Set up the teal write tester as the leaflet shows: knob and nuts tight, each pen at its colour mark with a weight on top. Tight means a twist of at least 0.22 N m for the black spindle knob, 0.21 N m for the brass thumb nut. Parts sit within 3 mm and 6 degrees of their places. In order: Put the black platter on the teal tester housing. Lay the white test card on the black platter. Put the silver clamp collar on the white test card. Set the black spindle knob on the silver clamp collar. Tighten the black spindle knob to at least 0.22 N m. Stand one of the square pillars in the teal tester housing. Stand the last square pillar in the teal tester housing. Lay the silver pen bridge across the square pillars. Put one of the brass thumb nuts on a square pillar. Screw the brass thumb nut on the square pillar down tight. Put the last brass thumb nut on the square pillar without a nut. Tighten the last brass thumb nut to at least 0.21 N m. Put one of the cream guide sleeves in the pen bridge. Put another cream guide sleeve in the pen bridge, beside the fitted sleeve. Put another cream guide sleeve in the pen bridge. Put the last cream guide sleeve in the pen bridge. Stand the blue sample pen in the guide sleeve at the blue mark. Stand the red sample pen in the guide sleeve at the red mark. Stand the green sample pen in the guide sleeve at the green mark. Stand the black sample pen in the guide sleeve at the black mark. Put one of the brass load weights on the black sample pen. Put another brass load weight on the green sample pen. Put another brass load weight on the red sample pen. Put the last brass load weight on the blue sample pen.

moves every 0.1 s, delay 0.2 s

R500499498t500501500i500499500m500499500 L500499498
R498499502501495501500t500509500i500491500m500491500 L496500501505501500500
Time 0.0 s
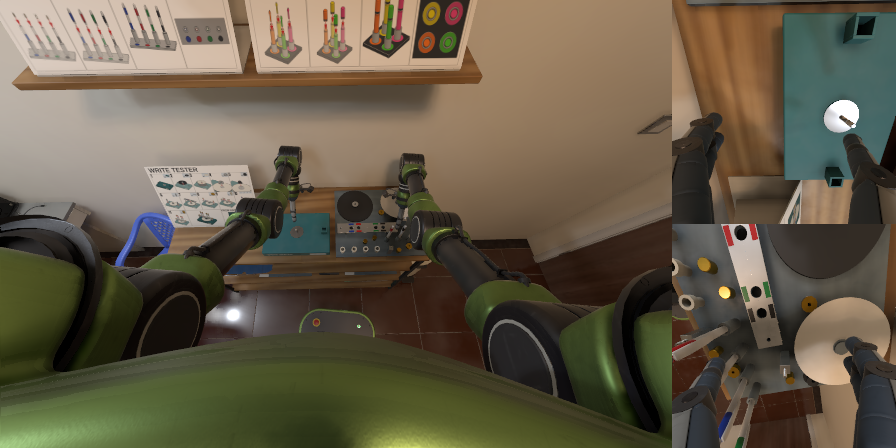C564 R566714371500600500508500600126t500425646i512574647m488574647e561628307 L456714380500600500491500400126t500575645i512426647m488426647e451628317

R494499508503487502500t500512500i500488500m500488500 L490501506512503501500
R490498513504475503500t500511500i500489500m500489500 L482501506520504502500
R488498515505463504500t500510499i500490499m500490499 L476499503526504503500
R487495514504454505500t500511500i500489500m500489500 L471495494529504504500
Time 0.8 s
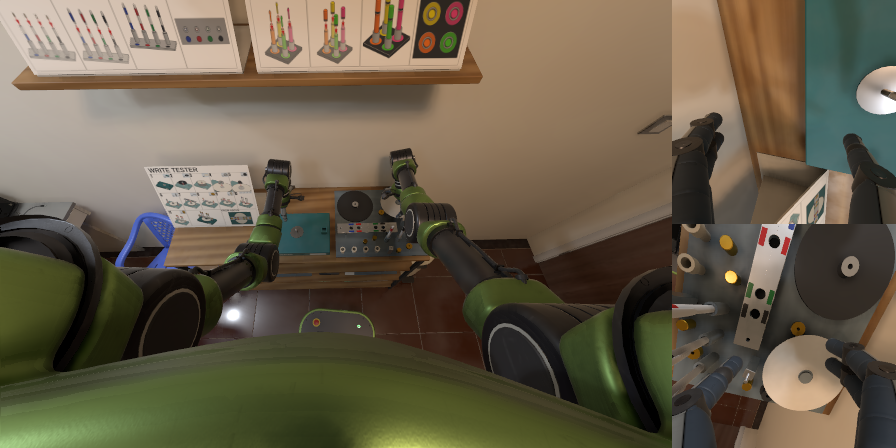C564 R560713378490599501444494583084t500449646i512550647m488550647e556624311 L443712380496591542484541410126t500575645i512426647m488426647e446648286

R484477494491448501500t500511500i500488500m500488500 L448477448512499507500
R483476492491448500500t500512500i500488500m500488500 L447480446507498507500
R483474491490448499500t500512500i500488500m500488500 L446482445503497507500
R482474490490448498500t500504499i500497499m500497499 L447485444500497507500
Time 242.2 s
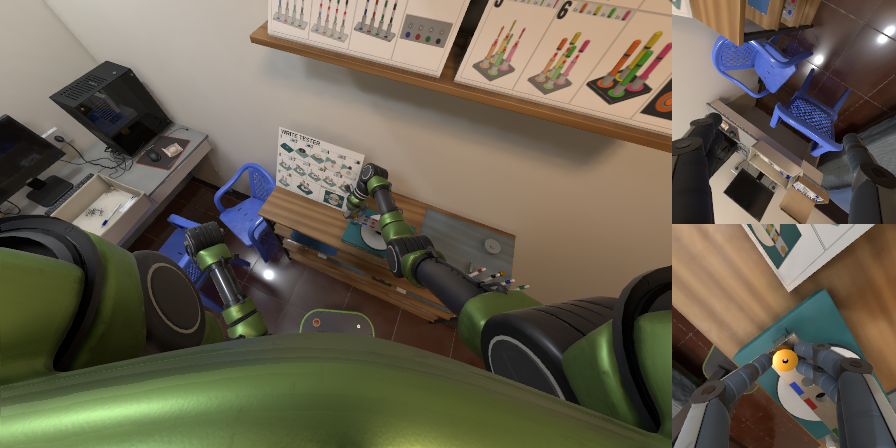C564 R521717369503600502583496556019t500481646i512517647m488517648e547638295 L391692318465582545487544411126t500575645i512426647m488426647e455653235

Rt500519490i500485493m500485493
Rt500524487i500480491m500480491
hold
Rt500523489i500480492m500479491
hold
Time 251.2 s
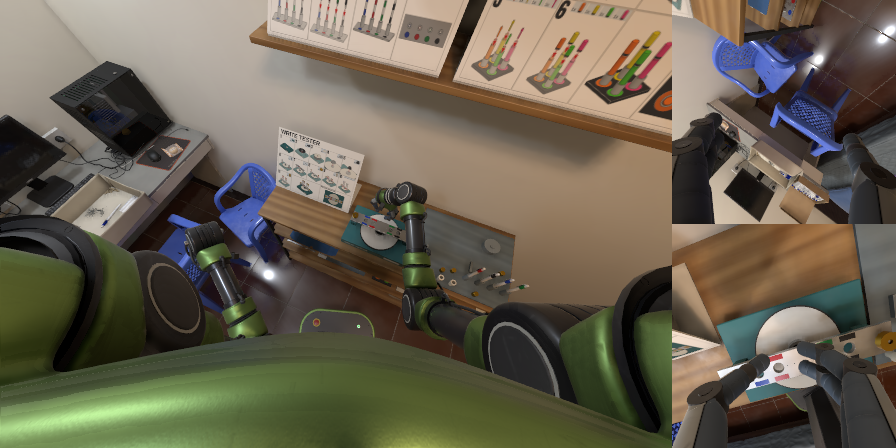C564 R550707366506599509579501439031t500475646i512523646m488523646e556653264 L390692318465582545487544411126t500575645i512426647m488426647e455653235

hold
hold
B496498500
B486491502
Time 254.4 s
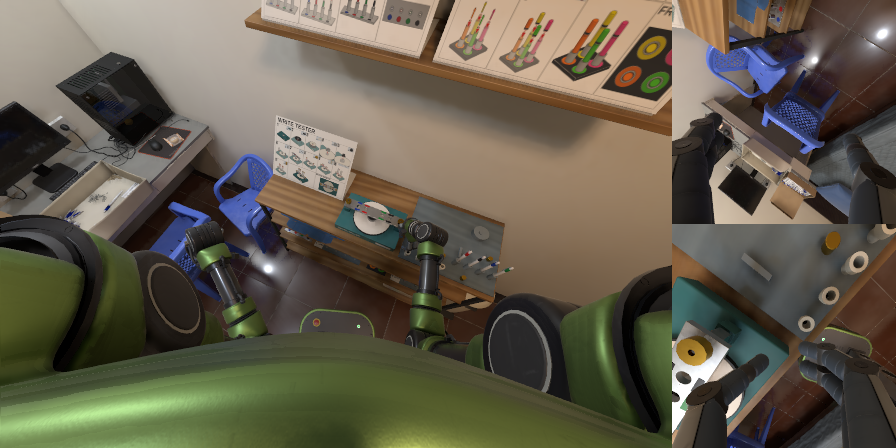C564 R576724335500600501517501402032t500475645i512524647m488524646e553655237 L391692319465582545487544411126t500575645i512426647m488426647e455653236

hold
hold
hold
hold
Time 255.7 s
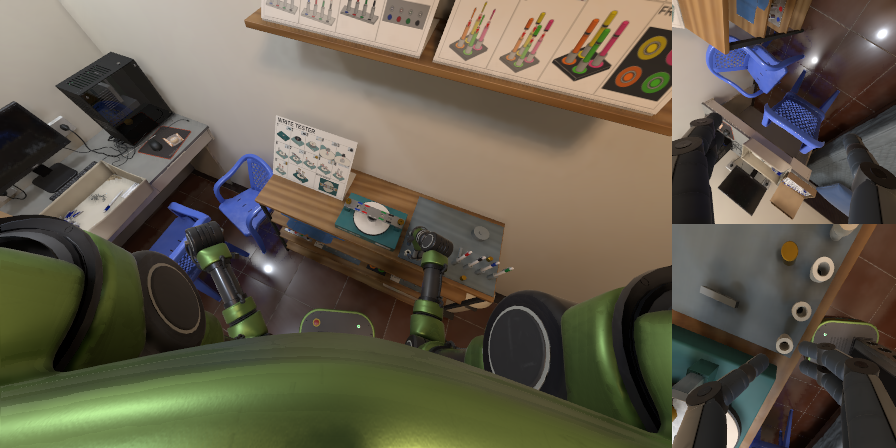C564 R579729333500600500509500400032t500475645i512524647m488524646e553655236 L391692319465582545487544411126t500575645i512426647m488426647e455653235

R500519499500501499500t500504500i500495500m500496500
Rt500504501m500497501
Ri500496500m500496500
R500500499500501500500t500504500i500496500m500496500
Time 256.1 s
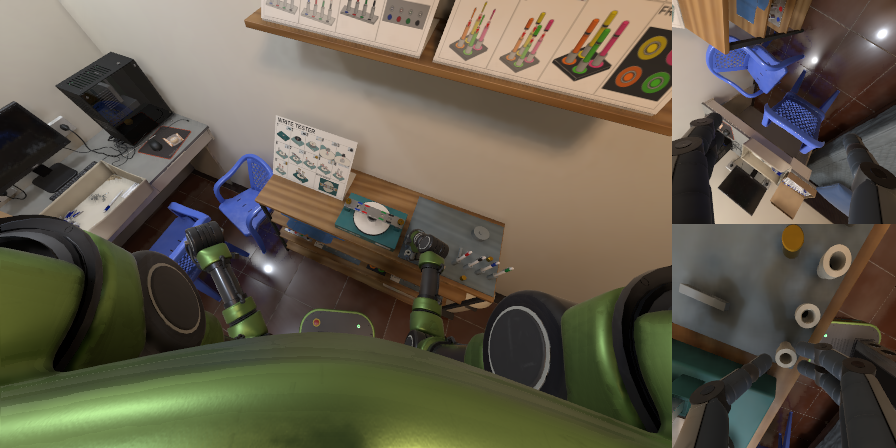C564 R580736333500600499508499400024t500479645i512520646m488520646e554655238 L391692318465582545487544411126t500575645i512426647m488426647e455653235

Rt500505498i500497499m500497499
Rt500511496i500492498m500492498
Rt500515494i500489496m500489496
Rt500513495
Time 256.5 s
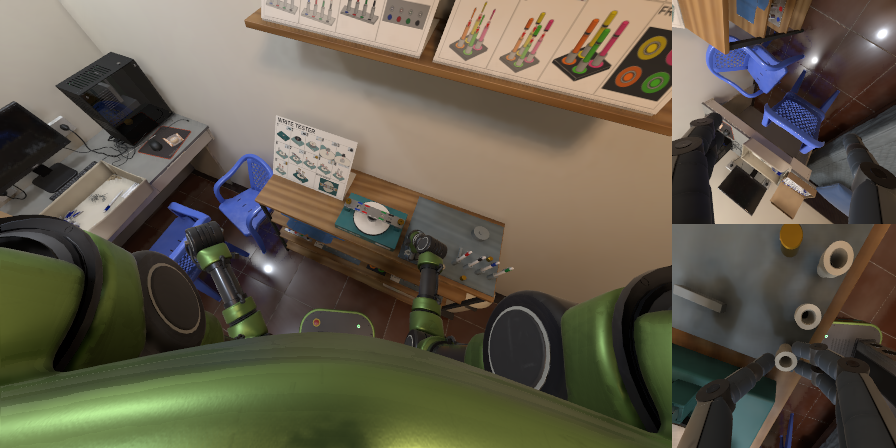C564 R580737333500600499507499400017t500483645i512517646m488518646e554655238 L391692319465582545487544411126t500575645i512426647m488426647e455653235

R500493499t500511495
R500483499t500510496
R494471504500498500500i500491497m500490497
R483462512500495501500t500509497
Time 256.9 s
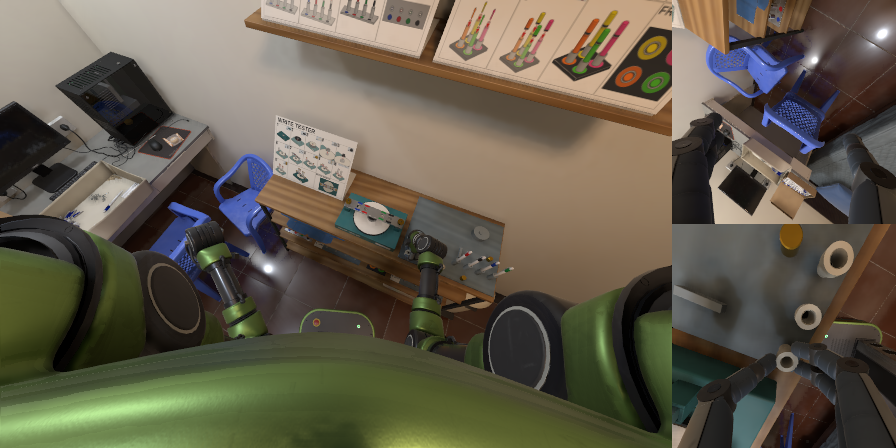C564 R580736333500600499507499400015t500485644i512516646m488517646e553655237 L391692318465582545487544411126t500575645i512426647m488426647e455653235

R470459522500491501500
R458459532500487501500
R451463538500485500500
R446466542499484501500
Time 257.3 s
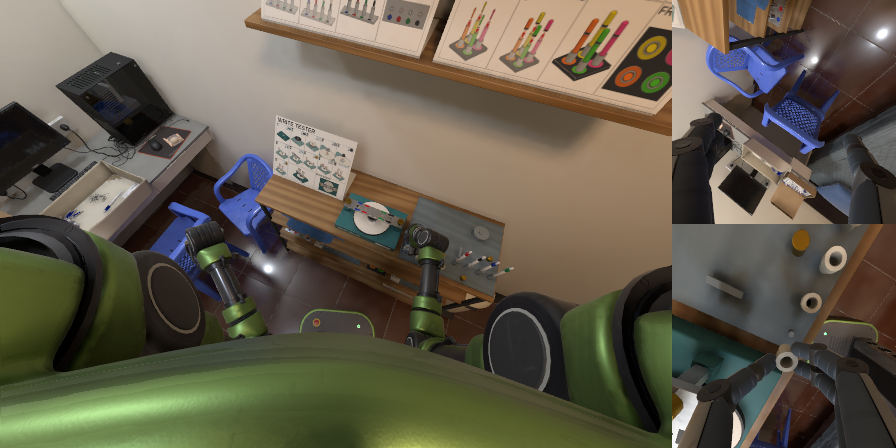C564 R572722340500600499516499401015t500484645i512516646m488517646e554655239 L391692319465582545487544411126t500575645i512426647m488426647e455653235

R444470544499485501500t500509497i500492497m500492497
R443473546499485501500
R443478548499485500500t500508497
R444483550499485500500
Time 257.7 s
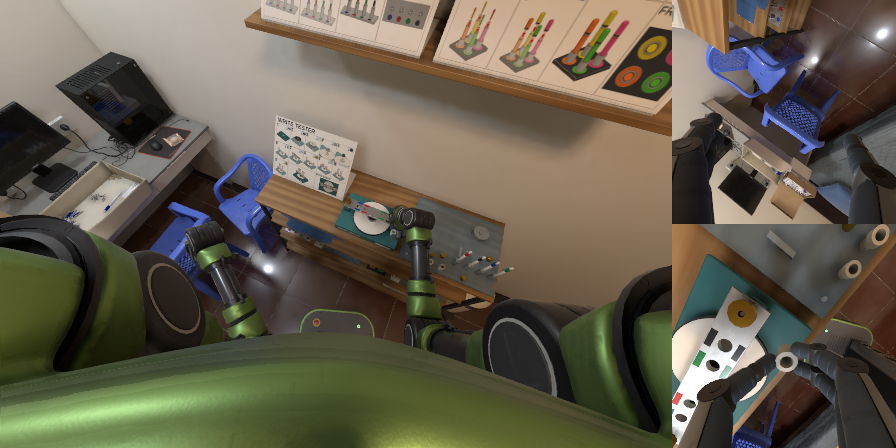C564 R556713352500600498531498405015t500484645i512516646m488517646e556655252 L391692318465582545487544411126t500575645i512426647m488426647e455653235

R446489552499485499500
R448496554499486499500
R454502549499488499500
R464507539499491500500
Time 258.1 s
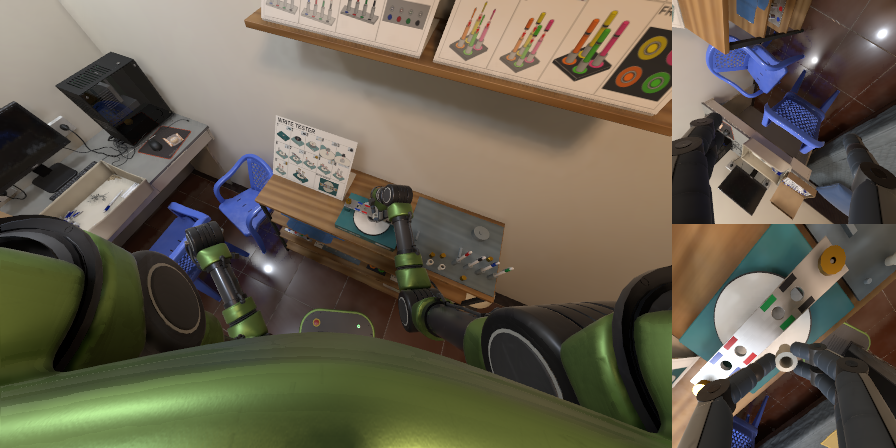C564 R537708369502600497547496412015t500484645i512515646m488516646e552650272 L391692318465582545487544411126t500575645i512426647m488426647e455653235

R476508525500494500500
R488505512
hold
hold
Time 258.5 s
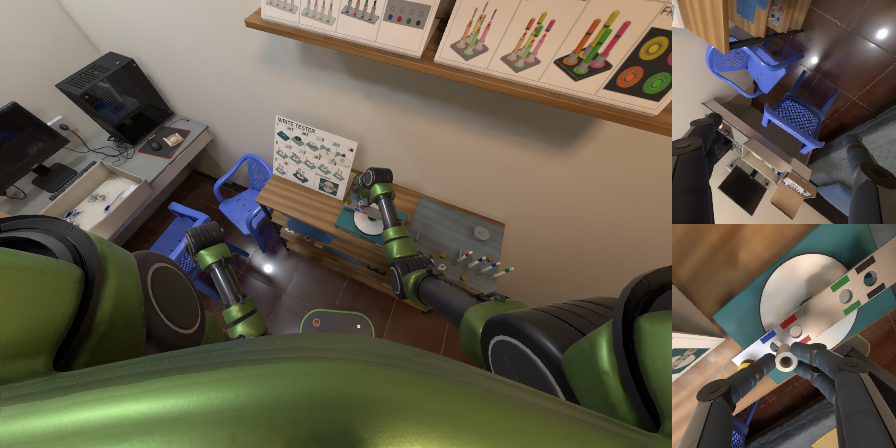C564 R526711382503600495556494417015t500484645i512515646m488516646e548644285 L391692318465582545487544411126t500575645i512426647m488426647e455653234

hold
hold
hold
hold
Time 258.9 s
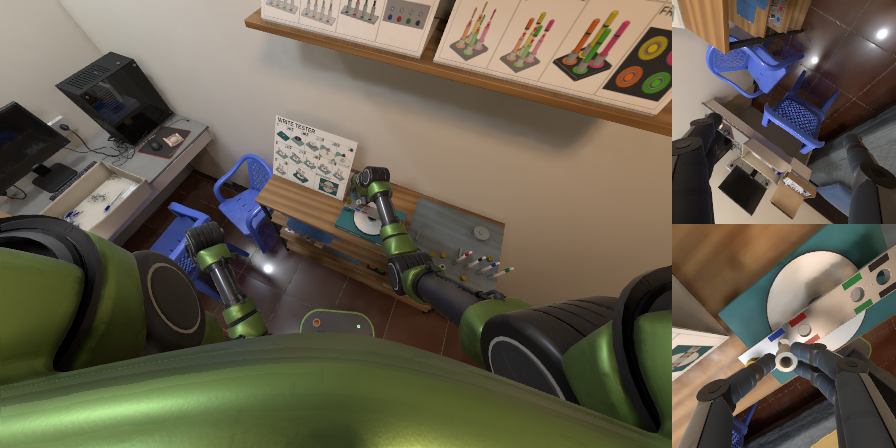C564 R525711383503600496556495418015t500484645i512515646m488516646e548644286 L391692318465582545487544411126t500575645i512426647m488426647e455653235

hold
hold
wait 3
R501500500498500504500
R503502501495500508500
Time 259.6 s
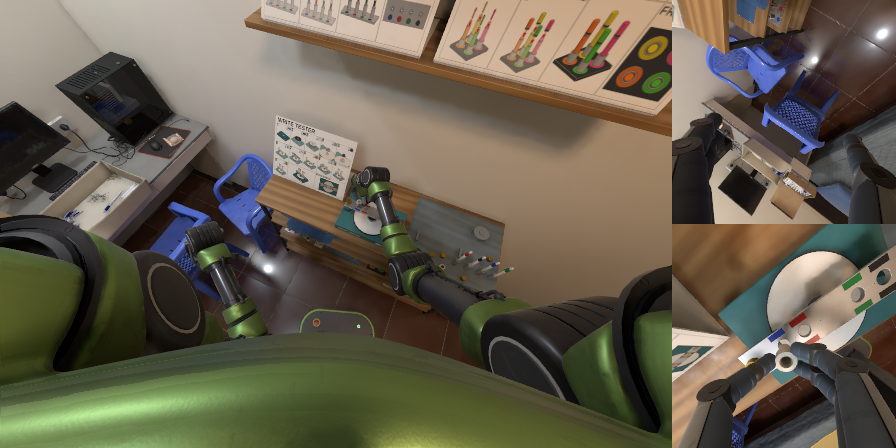C564 R525711383503600496556495418015t500484645i512515646m488516646e548644285 L391692318465582545487544411126t500575645i512426647m488426647e455653235

R504502501494500510500
R504502501493500511500
R504503501494500510500
R504504501494500509500
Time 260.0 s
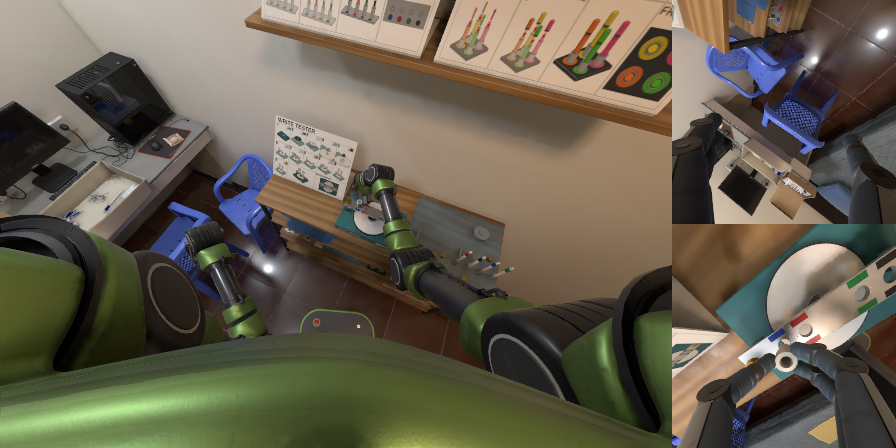C564 R526712383494599490557495418015t500484645i512515646m488516646e550642289 L391692318465582545487544411126t500575645i512426647m488426647e455653235

R503504500496500506500
R502504500
R502503500
R503502500
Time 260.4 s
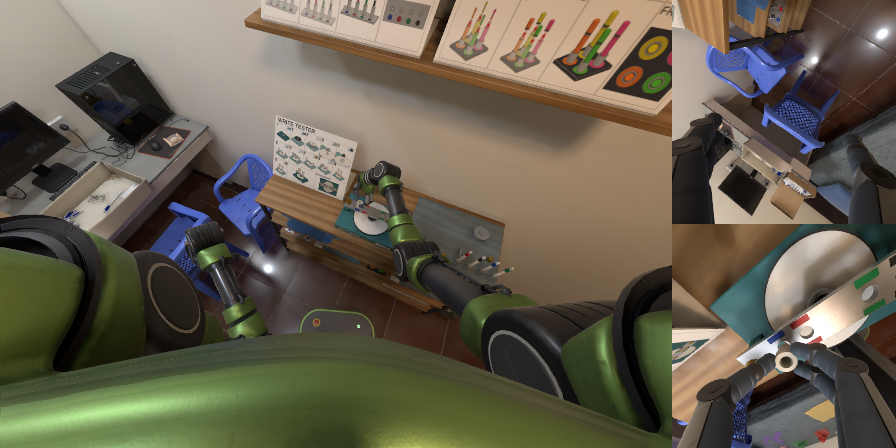C564 R526713383486598484557495418015t500484645i512515646m488516646e551640293 L391692318465582545487544411126t500575645i512426647m488426647e455653235

R503501501
R502501500
R500502499503500496500
R497502497507500491500
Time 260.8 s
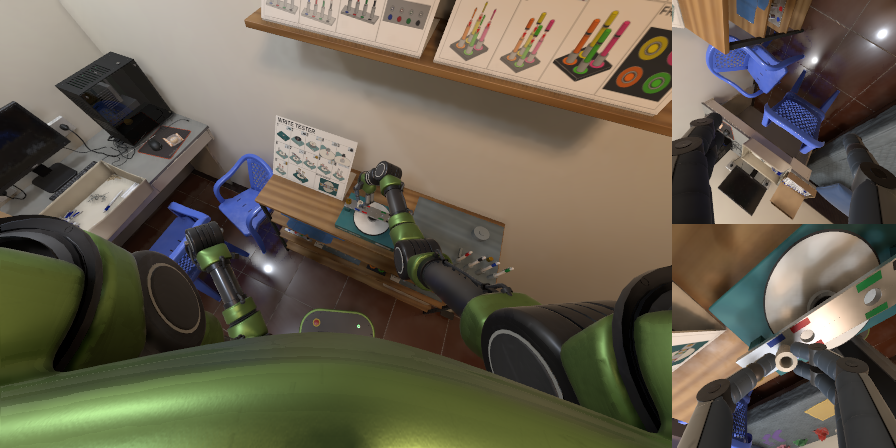C564 R527714384485598484557495418015t500484645i512515646m488516646e552640294 L391692318465582545487544411126t500575645i512426647m488426647e455653235

R494502495509500487500
R494502494510500486500
R495501495507500490500
hold
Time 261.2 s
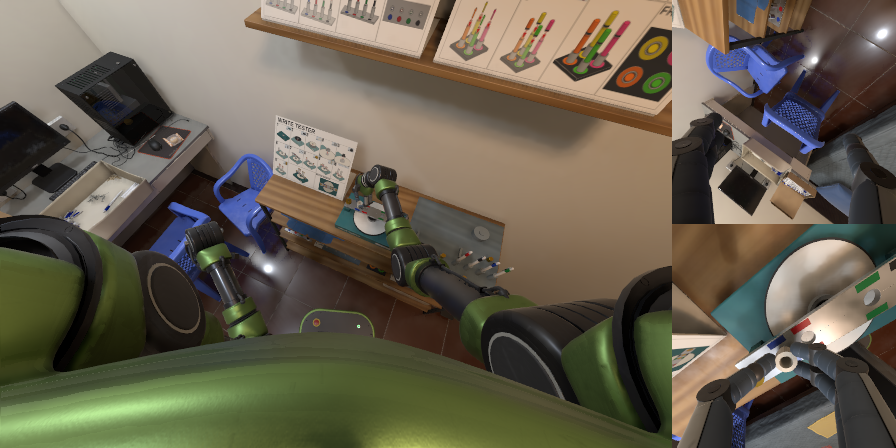C564 R526715383497600493557495418015t500484645i512515646m488516646e549643288 L391692318465582545487544411126t500575645i512426647m488426647e455653235

R500500499502500498500
hold
hold
hold
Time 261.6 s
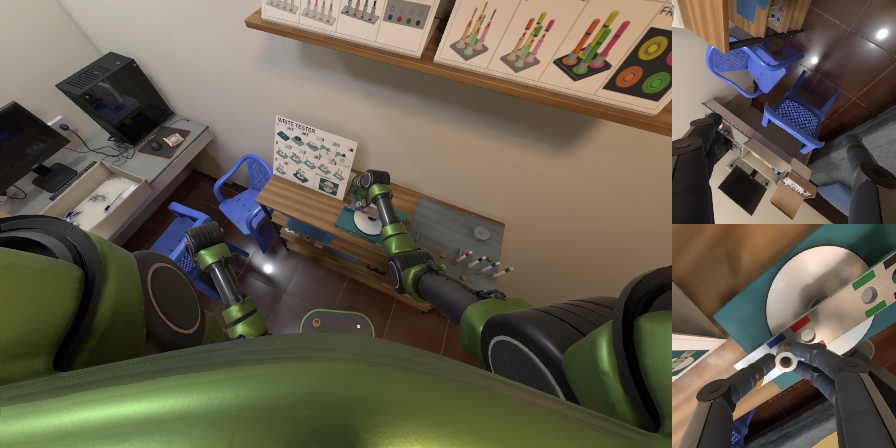C564 R526715383502600496556496418015t500484645i512515646m488516646e548644286 L391692318465582545487544411126t500575645i512426647m488426647e455653235

R500504499
R500508499t500507498i500494498m500494498
R500508499t500502499i500498499m500498499
R500504500500501500500t500499500i500501500m500501500
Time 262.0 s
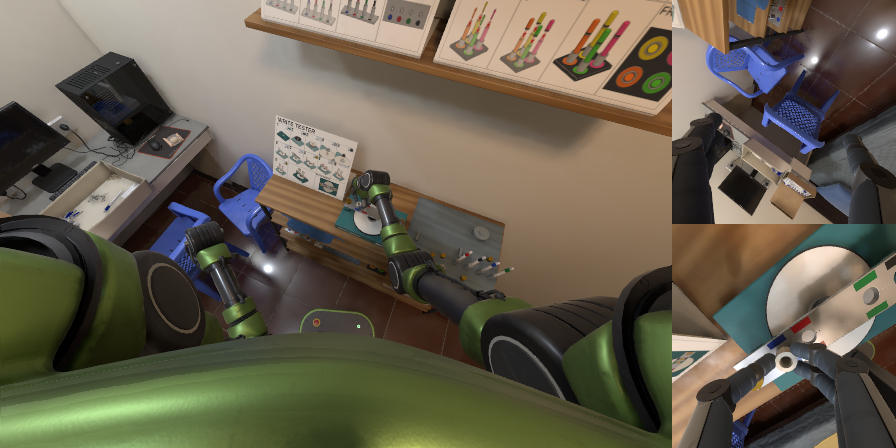C564 R526717383502600496556496418015t500484645i512515646m488516646e548644286 L391692318465582545487544411126t500575645i512426647m488426647e455653235

Rt500498500i500502500m500502500
Rt500497500i500503500m500503500
Rt500495500i500504500m500504500
Rt500490500i500508500m500508500
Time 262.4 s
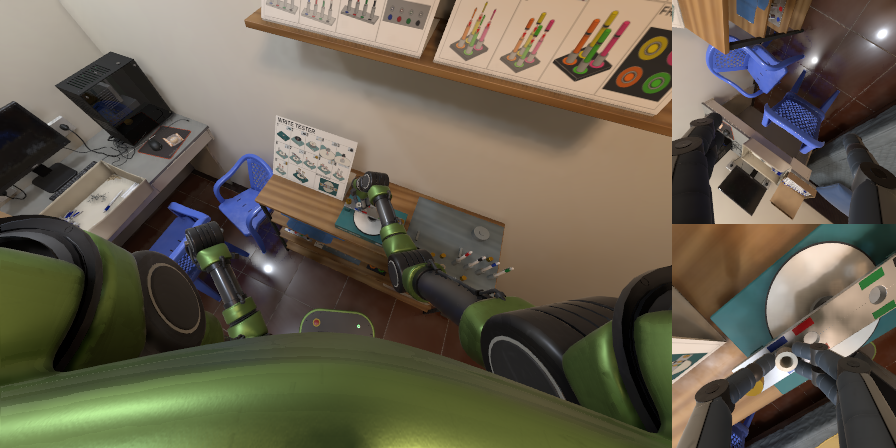C564 R525718383502600496556496417019t500482645i512518646m488519646e548643287 L391692318465582545487544411126t500575645i512426647m488426647e455653235

Rt500489500m500506500
Rt500490500
Rt500492501
hold
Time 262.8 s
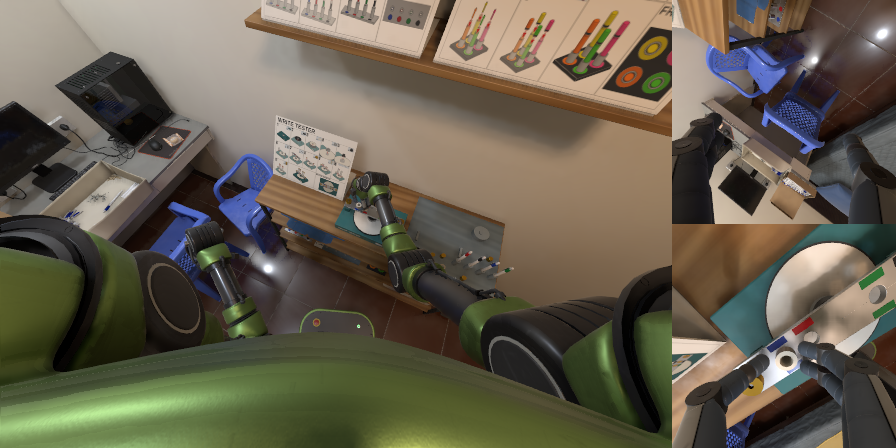C564 R525718383502600496556496417036t500472645i512525646m488525646e548643287 L391692318465582545487544411126t500575645i512426647m488426647e455653235

Rt500497501
R501494498
R501484498t500499501
R506475494500502500500t500504500i500499500m500499500
R515472485500504501500t500505500
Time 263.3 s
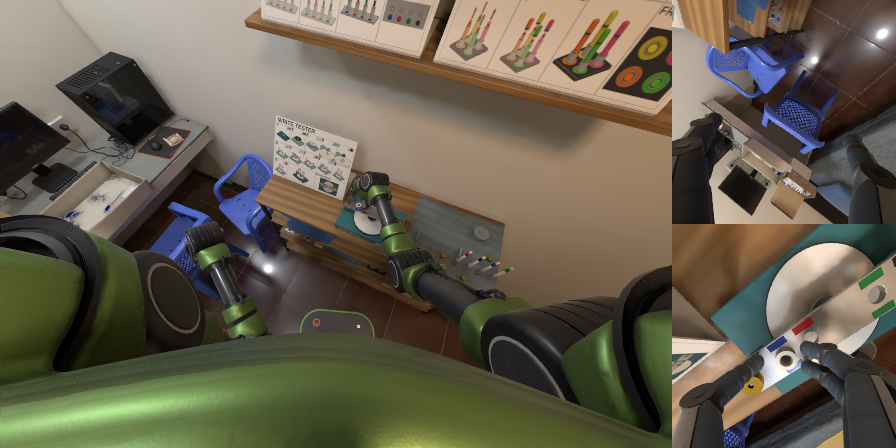C564 R526717383502600496556496417040t500469645i512526646m488526646e548644286 L391692318465582545487544411126t500575645i512426647m488426647e455653235

R527478471501506501500t500503499i500501500m500501500
R539488459501509501500t500505499i500496500m500496500
R547498451501511501500t500502500i500499500m500499500
R552504446500513501500t500505499i500497499m500497499
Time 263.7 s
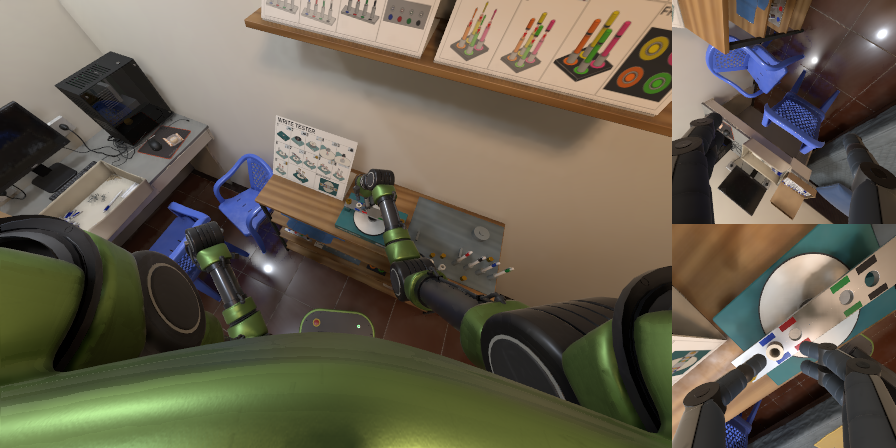C564 R533709375501600497551497414035t500473645i512525646m488525646e552649276 L391692318465582545487544411126t500575645i512426647m488426647e455653234

R553509445500514501500t500499500i500501500m500501500
R554512445501514501500t500500501
R554514446501515500500t500499501
R555516448501515500500
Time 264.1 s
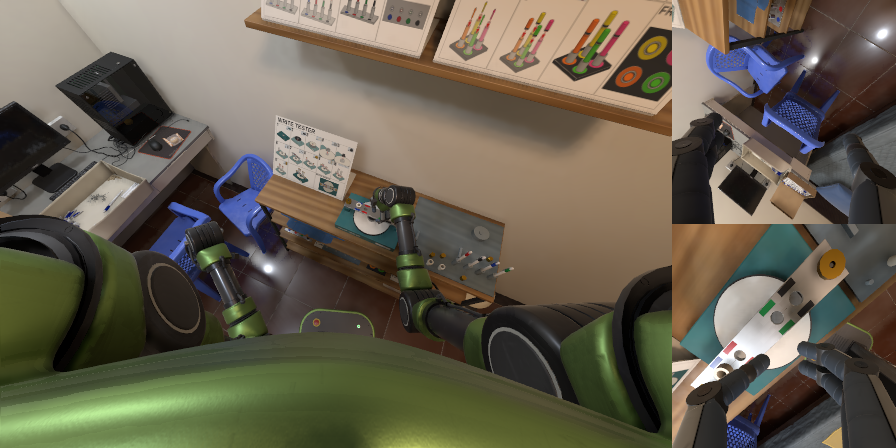C564 R550711358499600498537499407031t500475645i512523646m488524646e555654256 L391692318465582545487544411126t500575645i512426647m488426647e455653235

R557519451500516499500
R558522454500517499500
R559525457500518499500
R560526460500518498500
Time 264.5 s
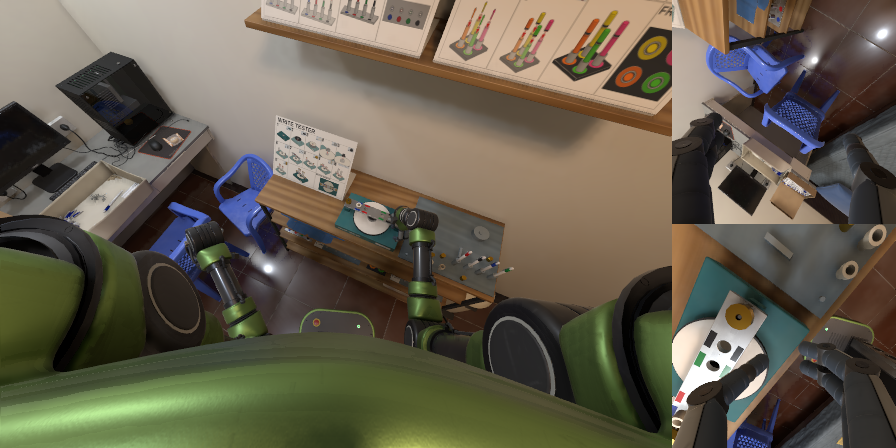C564 R567716344498600499522500402032t500475646i512524646m488524646e555655241 L391692318465582545487544411126t500575645i512426647m488426647e455653235

R554525466500516498500
R544520473500513498500
R530514482500509499500
R516507490500505499500
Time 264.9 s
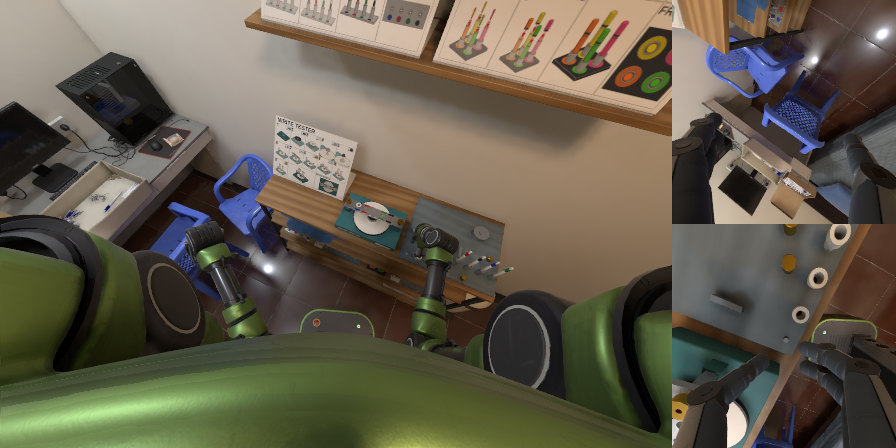C564 R585724331499600500502500400032t500475646i512524646m488524646e552655235 L391692319465582545487544411126t500575645i512426647m488426647e455653235

hold
R502501498
hold
hold
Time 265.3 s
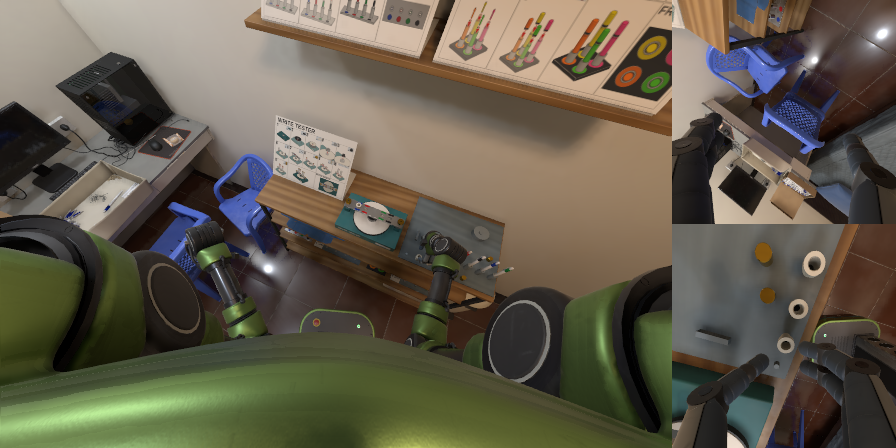C564 R591727328500600500496500400032t500475646i512524646m488524646e551655235 L391692318465582545487544411126t500575645i512426647m488426647e455653235

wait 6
R500508499
R499518499t500503500i500497501m500497501
R499525499t500504499i500498500m500498500
R500525499500501500500t500510497i500493499m500493499
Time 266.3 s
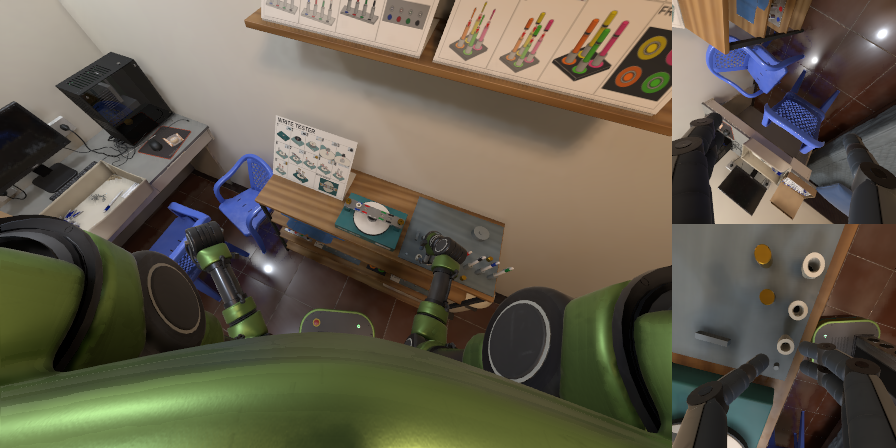C564 R591730328500600500496500400032t500475646i512524646m488524646e552655236 L391692319465582545487544411126t500575645i512426647m488426647e455653235

R500518499t500505500i500495500m500495500
R500509499500502499500
Rt500501502i500496501m500496501
R500500499t500503499i500497499m500497499
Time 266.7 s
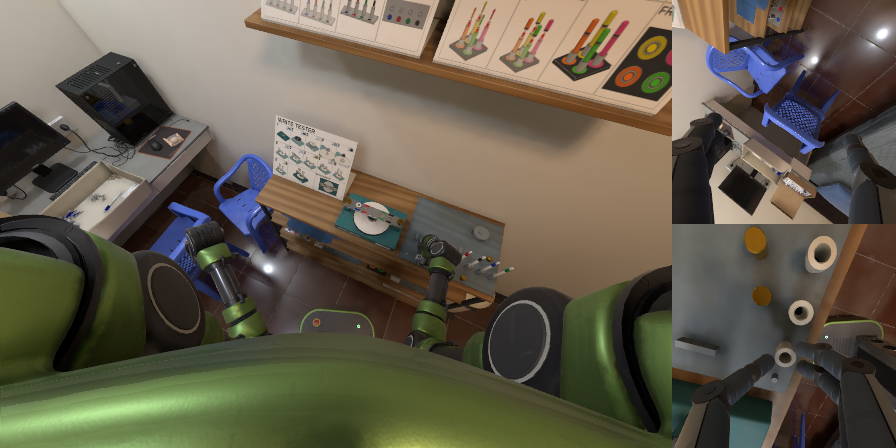C564 R591736328500600500495500400020t500482645i512519646m488519646e552655237 L391692318465582545487544411126t500575645i512426647m488426647e455653235

Rt500513494i500490496m500490496
Rt500519491i500486494m500486494
Rt500515493i500489495m500489495
Ri500487495m500488495
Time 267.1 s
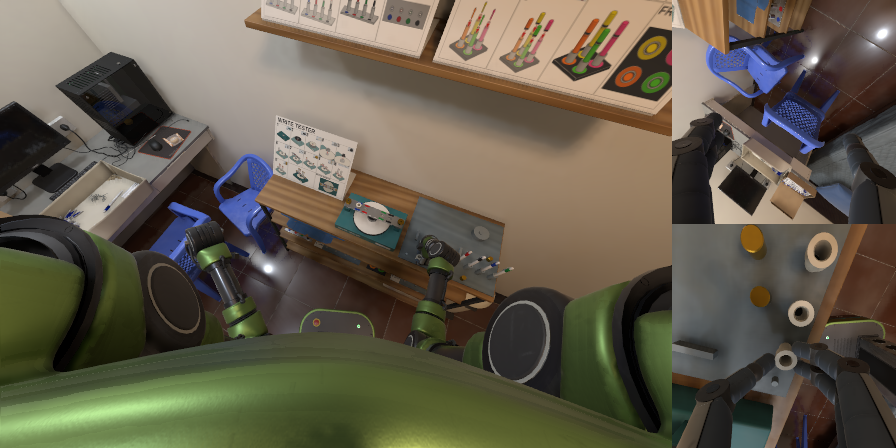C564 R591737328501600499494500400015t500484644i512516646m488516646e552655237 L391692319465582545487544411126t500575645i512426647m488426647e455653235

Rm500488496
Rt500515494i500486495m500487496
R499499500
hold
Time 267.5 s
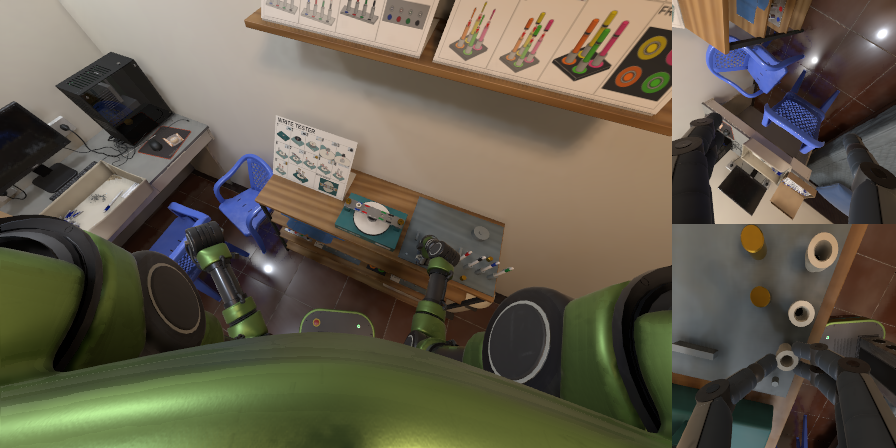C564 R591737328501600500494500400014t500485644i512517646m488516646e552655237 L391692318465582545487544411126t500575645i512426647m488426647e455653235

hold
hold
R500488499t500514494m500488495
R498477501500497500500
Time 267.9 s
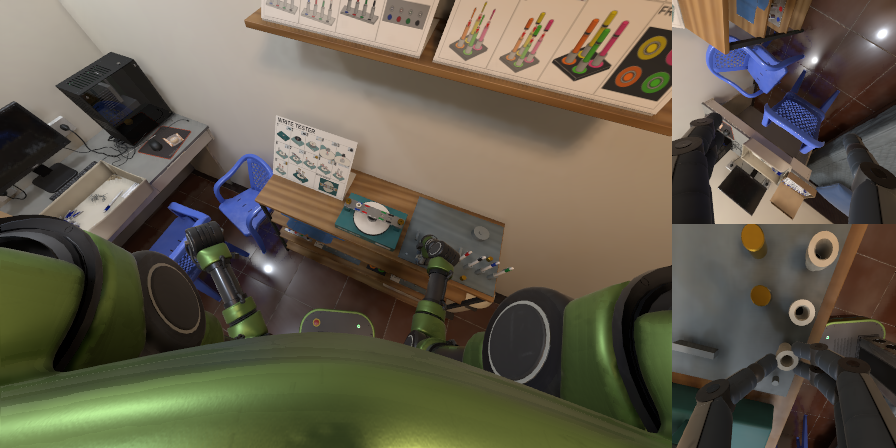C564 R591737328500600500494500400014t500485644i512517646m488516646e552655237 L391692319465582545487544411126t500575645i512426647m488426647e455653235

R489466507500488500500t500513495i500487495
R478461515499476500500
R466461524499463500500
R458464530498455500500
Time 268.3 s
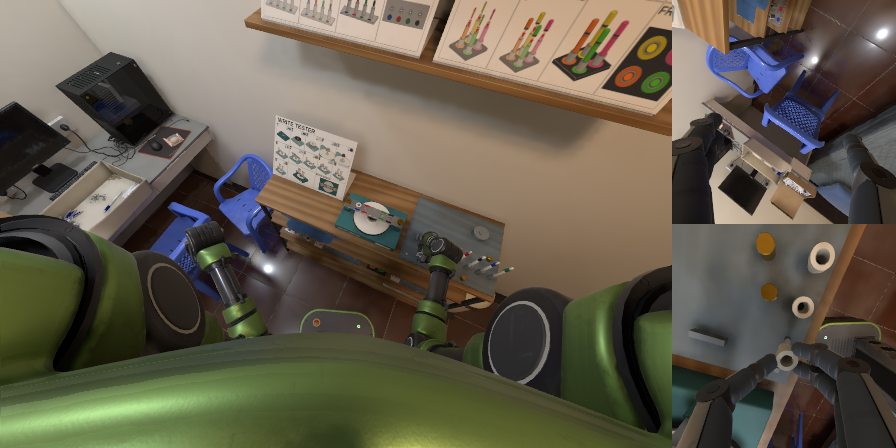C564 R588727330501600499505499400014t500485644i512516646m488515646e552655236 L391692319465582545487544411126t500575645i512426647m488426647e455653235

R453468534498450500500
R451471536498448500500
R451473538499448501500
R450474540499448501500
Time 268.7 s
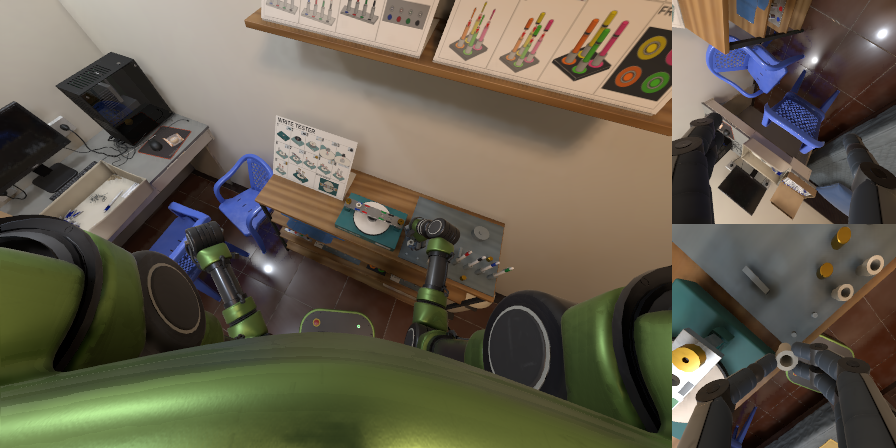C564 R571715342503600498562496422014t500485644i512516646m488515646e556655245 L391692318465582545487544411126t500575645i512426647m488426647e455653235

R449476542499448501500
R448479545499448501500
R448484548499447500500
R448489550500448500500
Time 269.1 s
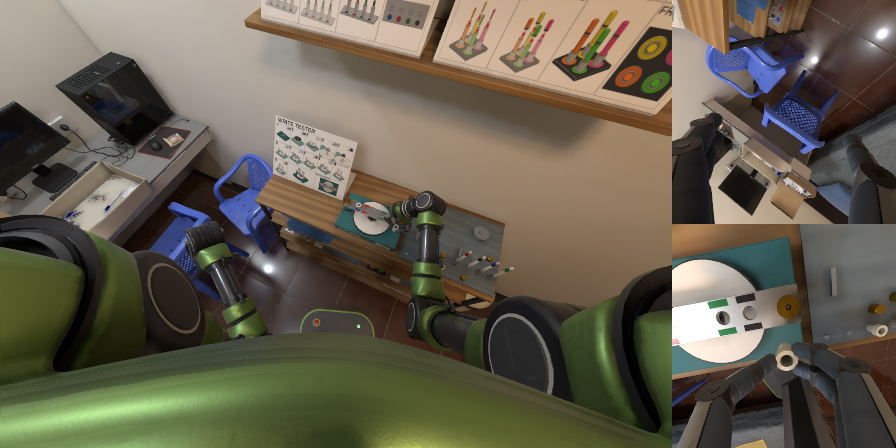C564 R555708357504600499595495470014t500485644i512516646m488515646e558653263 L391692318465582545487544411126t500575645i512426647m488426647e455653235

R449497548500451500500
R453504544500455501500
R461510535500462501500
R470511526500471501500
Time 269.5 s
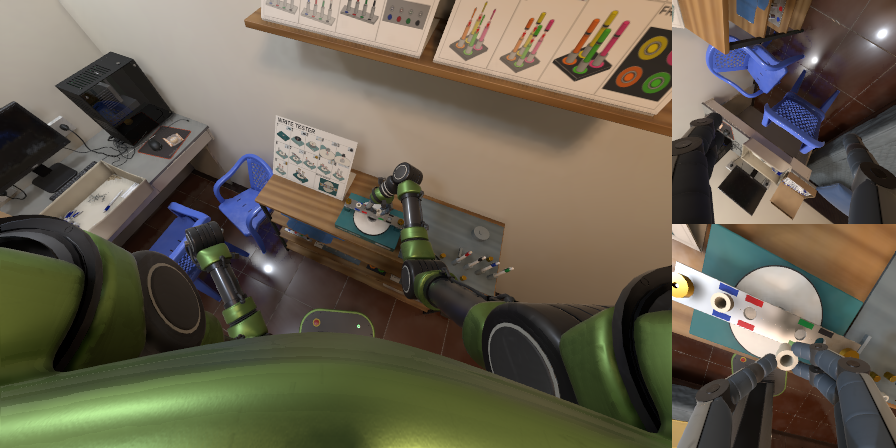C564 R540707371505600501598495520014t500485644i512516646m488515645e555643288 L391692318465582545487544411126t500575645i512426647m488426647e455653235

R482508515500482501500
hold
hold
hold
